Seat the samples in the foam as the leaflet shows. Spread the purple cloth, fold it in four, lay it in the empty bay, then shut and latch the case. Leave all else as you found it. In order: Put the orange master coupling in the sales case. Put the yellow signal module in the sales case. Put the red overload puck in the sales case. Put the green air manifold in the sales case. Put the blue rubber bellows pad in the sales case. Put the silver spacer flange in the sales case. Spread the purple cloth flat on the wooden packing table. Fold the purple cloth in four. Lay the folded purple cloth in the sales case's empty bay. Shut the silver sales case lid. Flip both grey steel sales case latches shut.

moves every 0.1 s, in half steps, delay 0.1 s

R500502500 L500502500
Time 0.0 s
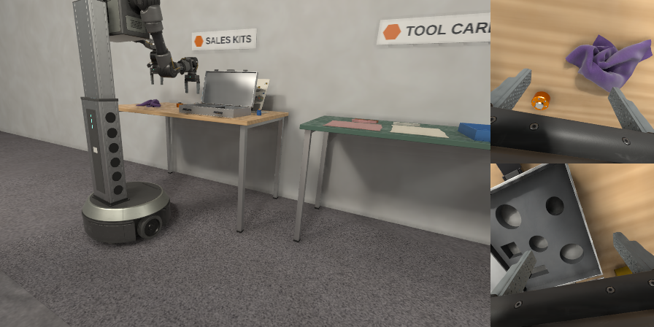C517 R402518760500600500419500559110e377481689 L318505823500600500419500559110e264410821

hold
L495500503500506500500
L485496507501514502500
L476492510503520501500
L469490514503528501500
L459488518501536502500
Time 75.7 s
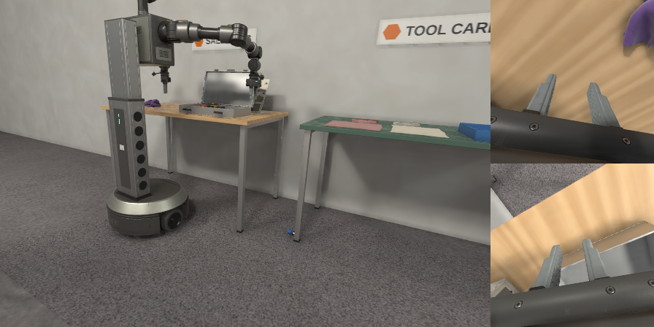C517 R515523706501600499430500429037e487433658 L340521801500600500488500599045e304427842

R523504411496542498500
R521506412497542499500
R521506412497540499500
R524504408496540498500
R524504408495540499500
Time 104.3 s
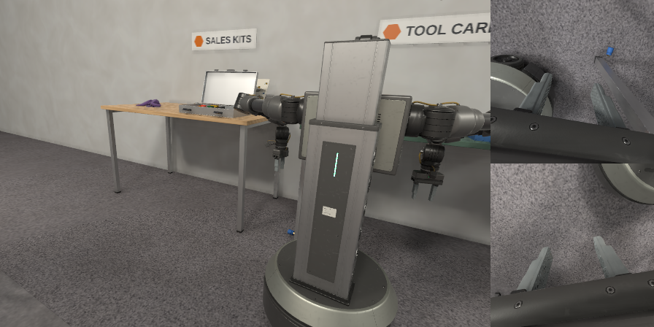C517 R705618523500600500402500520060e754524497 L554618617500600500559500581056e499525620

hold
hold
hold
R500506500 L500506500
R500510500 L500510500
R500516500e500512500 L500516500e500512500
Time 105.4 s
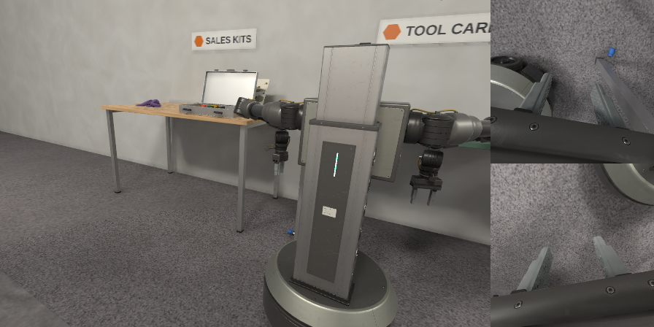C517 R705625523500600500402500520060e754531497 L554625617500600500559500581056e499532620

R500554500e500550500 L500554500e500548500
R500558500e500554500 L500558500e501550502
R500556500e500552500 L500556500e501550502
R500550500e500546500 L500550500e500546500
R500546500e500542500 L500546500e500544500
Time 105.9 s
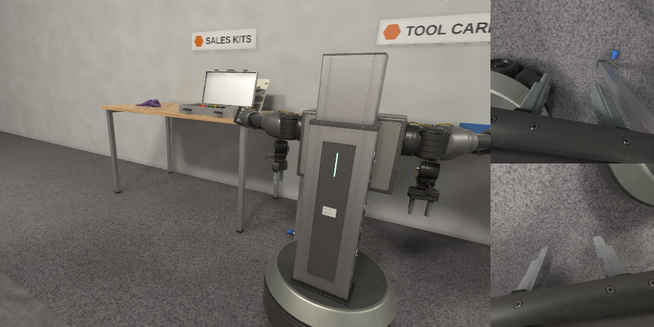C517 R705639523500600499402500520060e754545497 L554639617500600500559500581056e499545620

R500548500e500544500 L500548500e500546500
R500548500e499546498 L500548500e500546500
R500546500e499542498 L500544500e498544501
R500538500e500534500 L500538500e500536500
R500538500e500534500 L500538500e500534500
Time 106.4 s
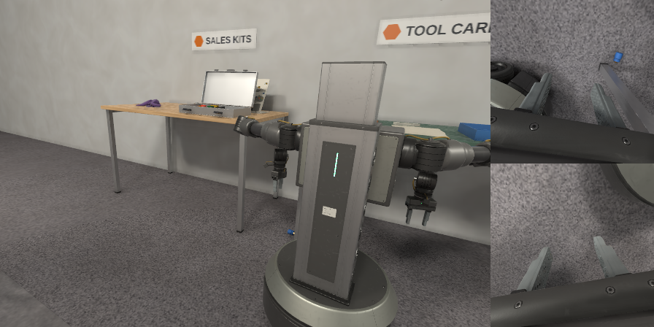C517 R705651523500600500402500520060e754557497 L554651617500600500559500581056e499557620

R500540500e500536500 L500540500e500536500
R500542500e500538500 L500540500e500538500
R500542500e500538500 L500542500e500540500
R500540500e501538497 L500540500e498540501
R500538500e500534500 L500540500e498538501
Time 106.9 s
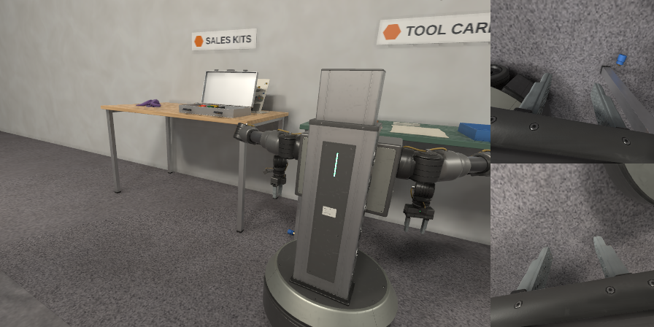C517 R705661523500600500402500520060e754567497 L554661617500600500559500581056e499567620

R500542500e500538500 L500542500e500538500
R500542500e500538500 L500540500e500538500
R502540499e501536497 L500540500e500536500
R500536500e500534500 L500538500e500534500
R500542500e500538500 L500542500e500538500
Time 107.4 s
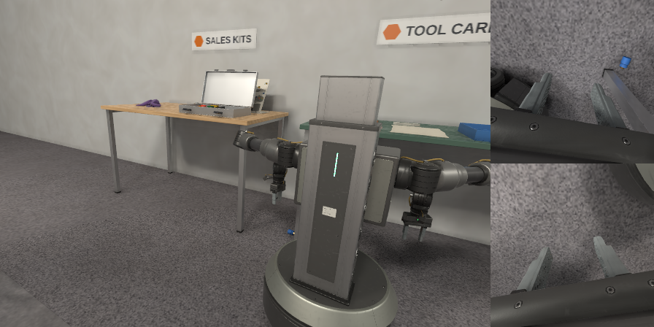C517 R705671523500600500402500520060e754577497 L554671617500600500559500581056e499577620

R500544500e500540500 L500542500e500540500
R500546500e500542500 L500544500e500544500
R500546500e500544500 L500546500e500546500
R500548500e500546500 L500550500e500546500
R500548500e500546500 L500550500e500546500
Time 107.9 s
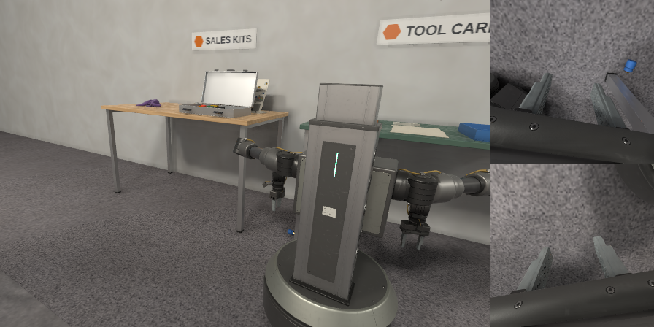C517 R705683523500600500402500520060e754589497 L554682617500600500559500581056e499588620

R500550500e500546500 L500550500e500546500
R500550500e500546500 L500550500e500546500
R500548500e500544500 L500548500e500546500
R500546500e500544500 L500546500e499546498
R500548500e500544500 L500546500e499546498
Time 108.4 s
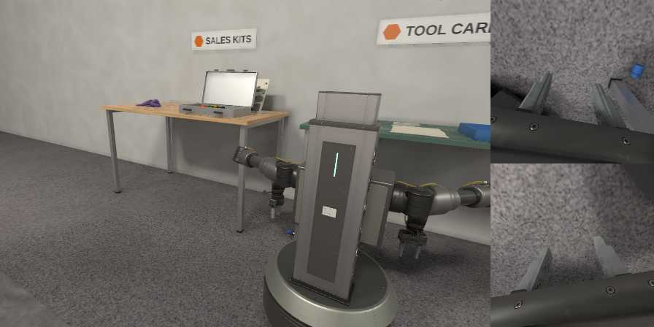C517 R705695523500600500402500520060e754601497 L554695617500600500559500581056e499601620

R500546500e500542500 L500546500e500544500
R500548500e500544500 L500548500e500544500
R500548500e500544500 L500548500e500544500
R500542500e500540500 L500542500e499542498
R500536500e502536499 L500536500e497540499
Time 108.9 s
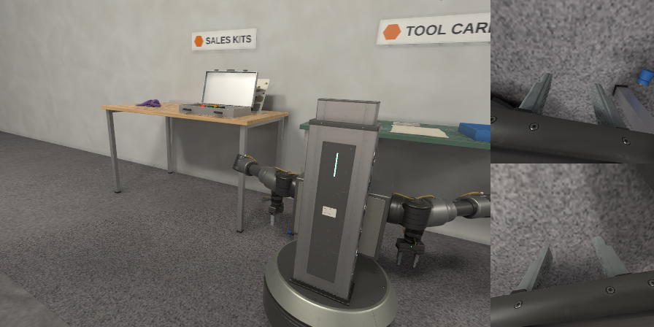C517 R705707523500600499402500520060e754613497 L554707617500600500559500581056e499613620

R500530500e502530499 L500530500e497534499
R500522500e500518500 L500522500e499522498
R500516500e500510500 L500516500e501512502
Re500506500 Le501506502
hold
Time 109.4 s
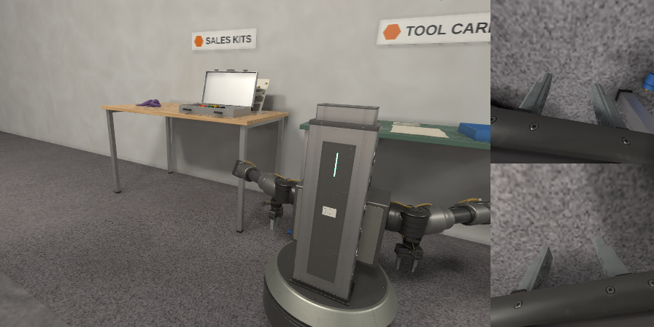C517 R705714523500600500402500520060e754620497 L554714617500600500559500581056e499621620

hold
hold
hold
L513510538494500492500
L528518576489498483500
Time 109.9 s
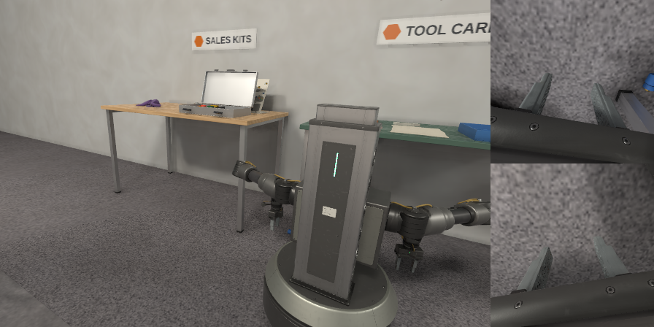C517 R705714523500600500402500520060e754620497 L554714618501600499559500581056e499621620

L531520592488498481500
L533518591488498481500
L535520590488498481500e532502519
L536524587488498481500
L538524579490500485500
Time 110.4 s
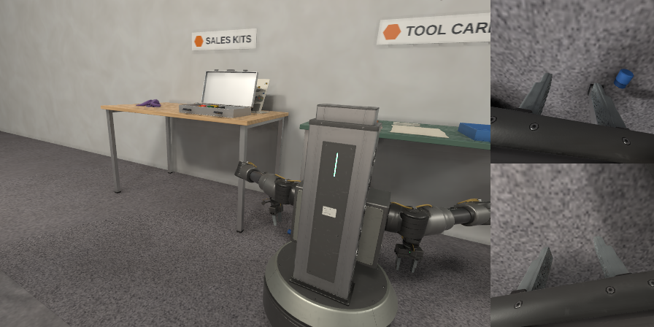C517 R705714523500600500402500520060e754620497 L563719641517598488558500582056e503623622

L541528567493500486500
L543534557495498489500
L545538549495498491500
L549540542496500493500
L550542535497500495500
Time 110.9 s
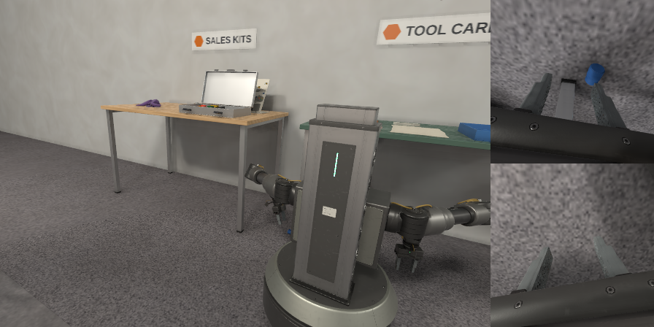C517 R705714523500600500402500520060e754620497 L575727657528594480557500582056e518629630

L550544533498500496500
L547540530498500496500
L530526518
hold
L501502502
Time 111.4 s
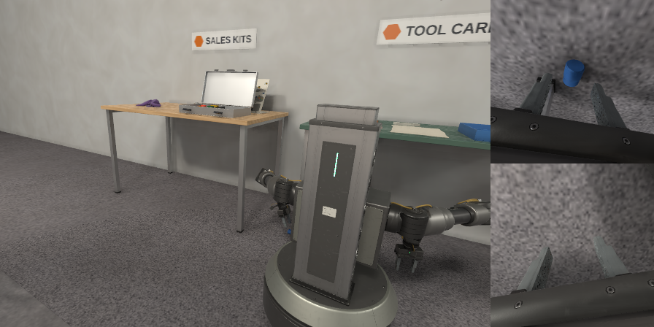C517 R705714523500600499402500520060e754621497 L585736664531593478557500582056e536637633

hold
hold
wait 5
L509524495
L516546492
L518556491499500498500
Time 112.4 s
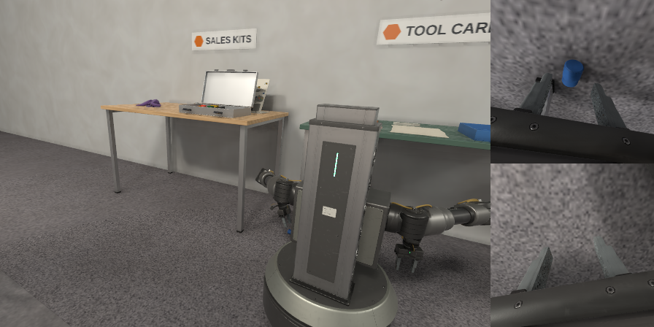C517 R705714523500600500402500520060e754621497 L586737664531593479557500582056e537638633

L516548492
L514542493
L512534494
L506522495
hold
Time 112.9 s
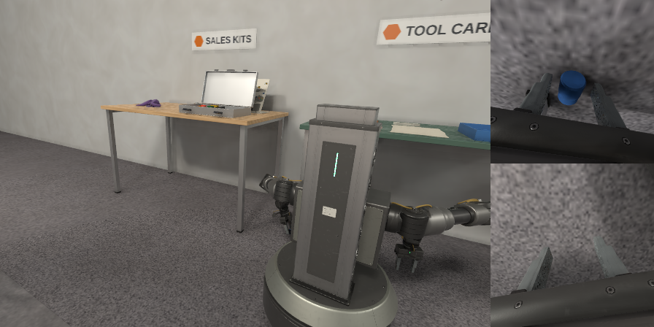C517 R705714523500600500402500520060e754621497 L590749662531592478557500582056e543647632

hold
L500502500500500500467
hold
hold
hold
hold
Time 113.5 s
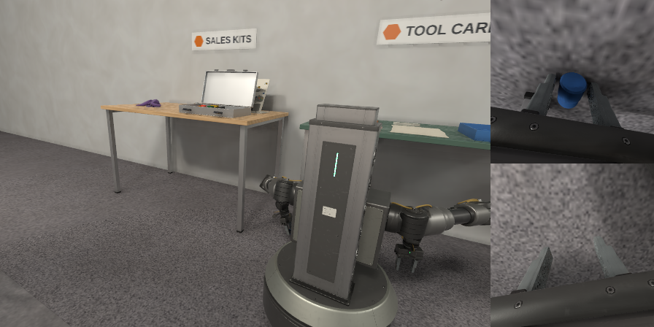C517 R705714523500600500402500520060e754621497 L590750662531592478557500582039e543647632

hold
hold
hold
hold
L488472508500500500497
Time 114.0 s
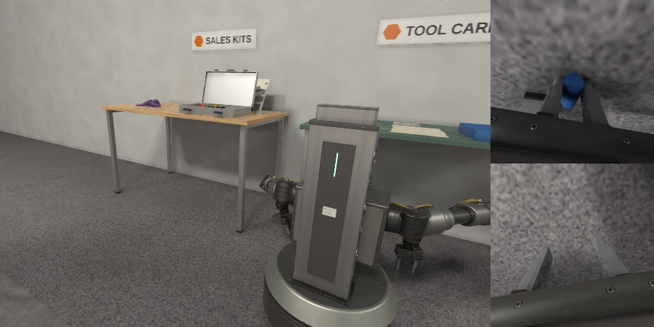C517 R705714523500600500402500520060e754621497 L590750662531592478557500582025e543647632

L478440514501500502500
L471426513e456438507
L466430504501502502500
L455436487502502504500
L445438472503500505500
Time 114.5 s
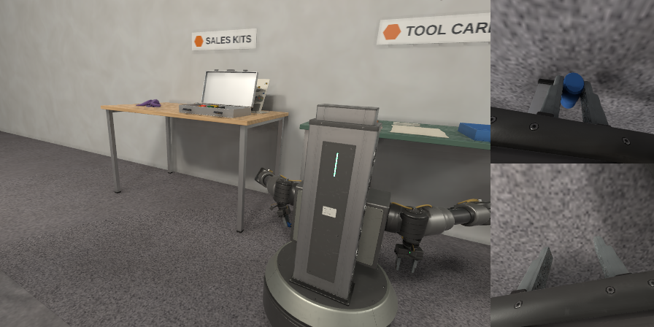C517 R705714523500600499402500520060e754621497 L583734663530593479558500582025e535636633

L440446457503500505500
L439452446504500507500
L444460434504500507500
L451468426505500509500
L456474419505500509500e433474465
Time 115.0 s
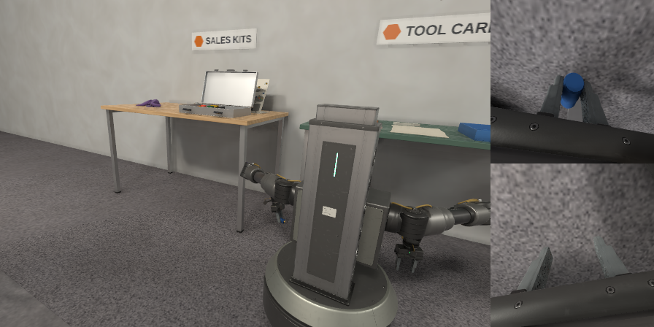C517 R705714523500600500402500520060e754621497 L568721650524596484557500582025e511626627

L462480414505500511500e442484467
L469486408507500510500e448492468
L470490405505502511500e457496468
L471488405505502511500e464496474
L472488411505500511500e471496479
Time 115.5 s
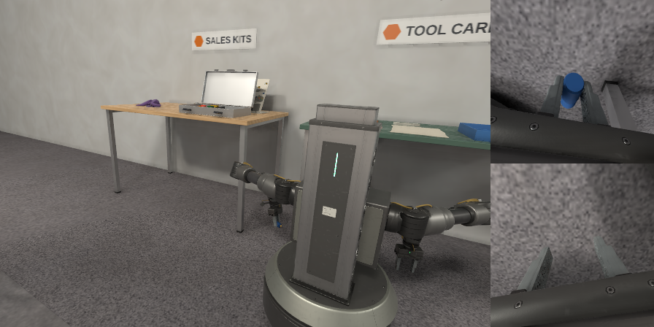C517 R705714523500600500402500520060e754620497 L558715626515598490558499582025e496622618

L482494444
L494500479
hold
hold
hold
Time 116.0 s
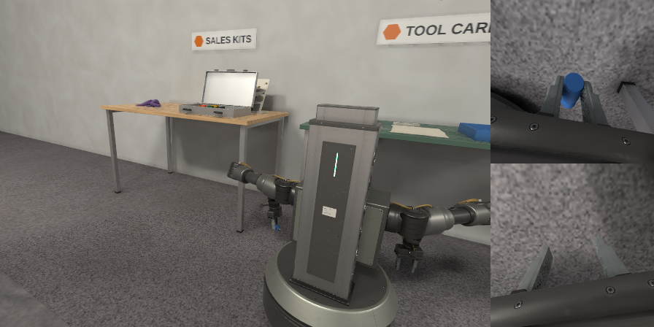C517 R705714523500600500402500520060e754621497 L555714616511599492558500582025e492622615

hold
R500500500 L500500500
R500496500e500492500 L500496500e500492500
R500490500e500486500 L500488500e500486500
R500482500e500478500 L500482500e500478500
R500476500e500472500 L500476500e500472500
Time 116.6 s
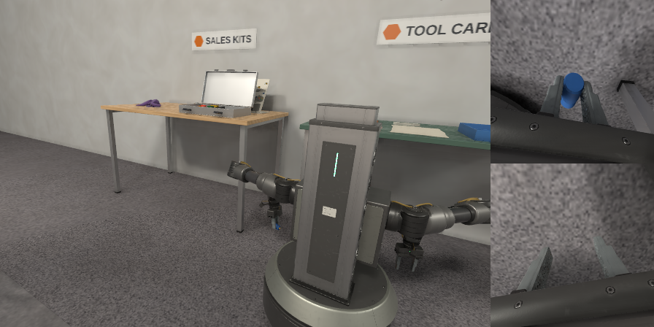C517 R705712523500600500402500520060e754619497 L555712616511599492558500582025e492621615

R500470500e500466500 L500470500e500466500
R500464500e500460500 L500462500e500460500
R500458500e500454500 L500456500e500456500
R500452500e501450497 L500452500e500452500
R500446500e501446497 L500448500e499450498
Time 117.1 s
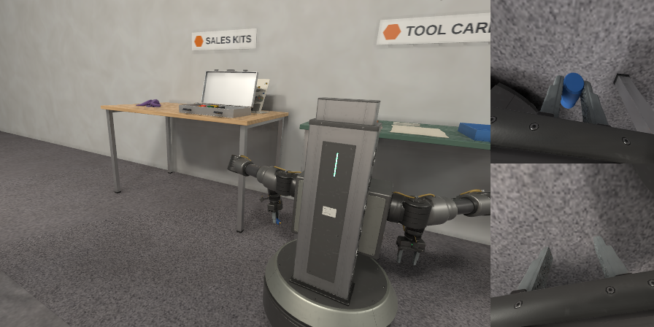C517 R705702523500600500402500520060e754610497 L555702616511599492558500582025e492611615

R500446500e499444498 L500446500e499450498
R500456500e500452500 L500454500e499456498
R500462500e500458500 L500460500e500458500
R500460500e500456500 L500462500e500456500
R500460500e500456500 L500460500e500458500
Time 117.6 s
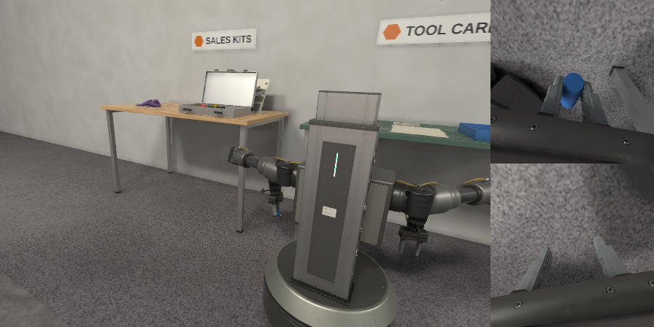C517 R705689523500600500402500520060e754597497 L555688616511599492558500582025e491599615

R500462500e500458500 L500462500e500460500
R500460500e500458500 L500460500e500458500
R500458500e500454500 L500458500e500456500
R500460500e500456500 L500460500e500456500
R500460500e500456500 L500458500e500456500
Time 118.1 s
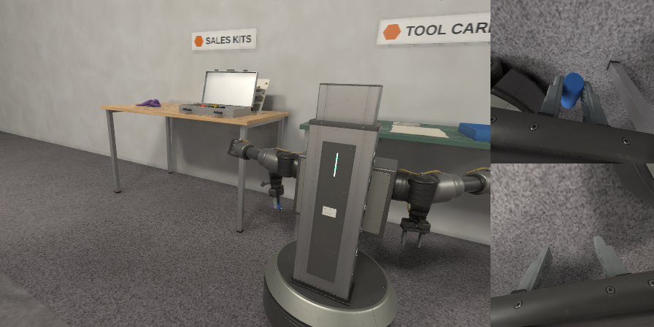C517 R705677523500600500402500520060e754585497 L555677616511599492558500582025e492587615

R500456500e499454498 L500456500e500452500
R500464500e500460500 L500464500e498460501
R500470500e500466500 L500470500e500468500
R500468500e500464500 L500468500e500468500
R500462500e501460497 L500462500e500462500
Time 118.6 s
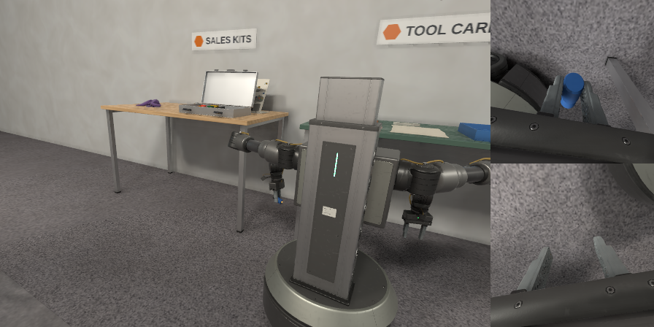C517 R705667523500600500402500520060e754575497 L555667616511599492558500582025e492577615

R502462499e500458500 L500462500e500458500
R500460500e500456500 L500460500e500456500
R500460500e500456500 L500460500e500456500
R499458498e500454500 L500456500e500454500
R500458500e500454500 L500456500e500454500
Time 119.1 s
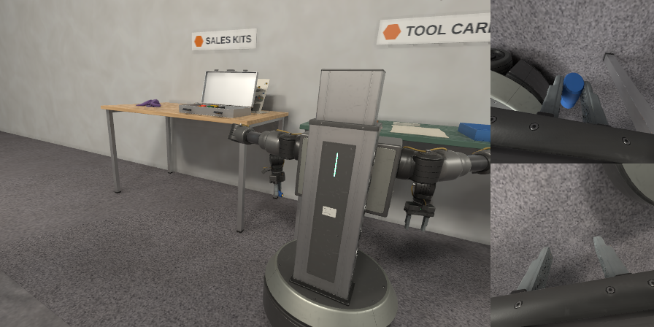C517 R705656523500600500402500520060e754564497 L555655616511599492558500582025e492566615

R500456500e500454500 L500456500e500454500
R500456500e500452500 L500456500e500454500
R500456500e500452500 L500456500e499452498
R500456500e500452500 L500456500e500452500
R500456500e500452500 L500456500e500454500
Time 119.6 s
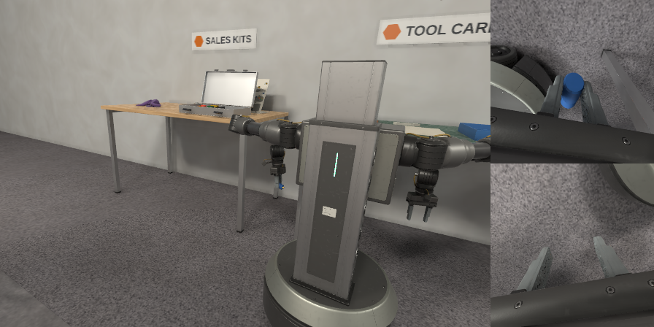C517 R705643523500600500402500520060e754551497 L555643616511599492558500582025e492553615

R500456500e500452500 L500456500e500454500
R500456500e500454500 L499456498e500454500
R500456500e500452500 L500456500e500452500
R500458500e500454500 L500456500e500454500
R500456500e500452500 L500456500e500454500
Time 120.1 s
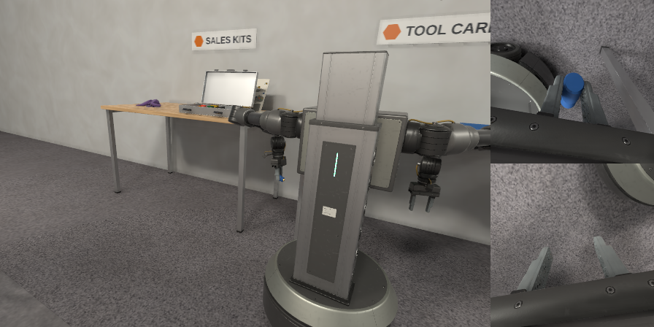C517 R705631523500600500402500520060e754539497 L555631616511599492558500582025e492541615

R500458500e500454500 L499458498e500454500
R500460500e500454500 L500458500e500454500
R500464500e500460500 L500464500e501456502
R500472500e500466500 L500472500e503462501
R500478500e500472500 L500478500e501474502
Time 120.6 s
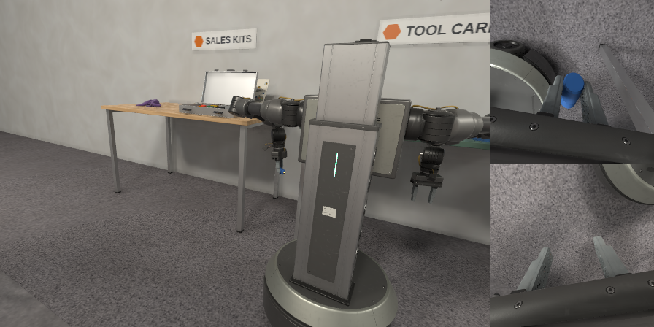C517 R705620523500600500402500520060e754527497 L555620616511599492558500582025e492529615

R500484500 L500484500e501482502
R499492498 L500490500e500488500
R500496500
L500500500
hold
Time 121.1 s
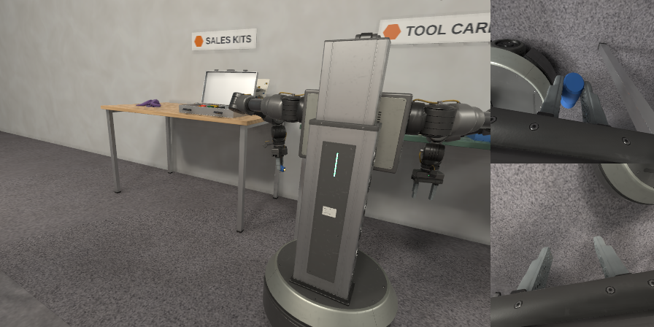C517 R705617523500600500402500520060e754523497 L555616616511599492558500582025e492524615

hold
hold
R500500500 L500498500
R500494500e501492497 L500494500e498492501
R500486500e501484497 L500486500e501484502
R499480498e500476500 L500478500e501478502
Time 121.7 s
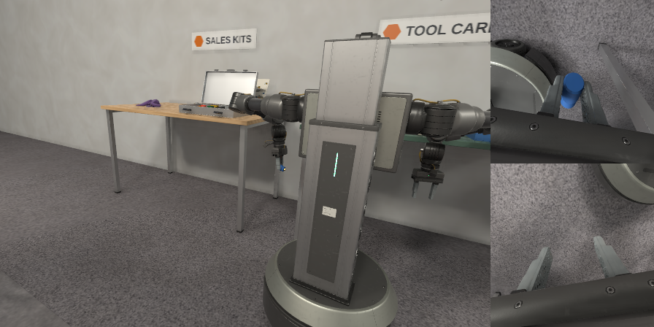C517 R705616523500600500402500520060e754522497 L555615616511599492558500582025e492524615

R500474500e500470500 L500474500e501472502
R500468500e500464500 L500468500e500464500
R500460500e500456500 L500460500e500456500
R502456499e500450500 L500454500e500450500
R500450500e500446500 L500450500e500448500
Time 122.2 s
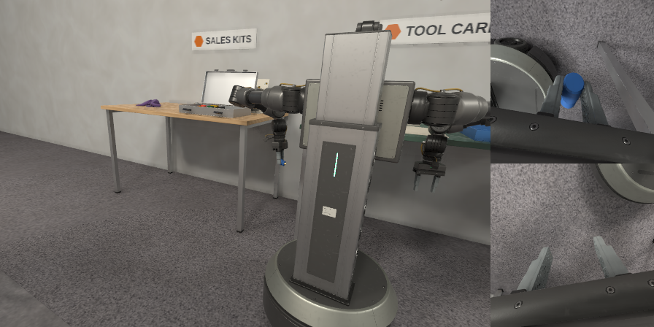C517 R705606523500600500402500520060e754514497 L555606616511599492558500582025e492515615

R500442500e501442497 L500442500e497448499
R499444498e501444497 L499444498e497450499
R500450500e500448500 L500448500e499450498
R500458500e500452500 L500458500e500454500
R500458500e500454500 L500460500e500456500
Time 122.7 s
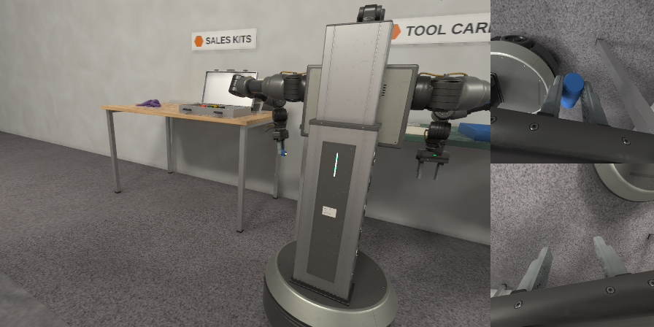C517 R705592523500600500402500520060e754500497 L555591616512599492558500582025e491502615

R500458500e500454500 L500458500e500456500
R500456500e500454500 L500456500e500454500
R500456500e500454500 L500456500e500454500
R500456500e500452500 L500454500e500452500
R500456500e500452500 L499456498e500454500
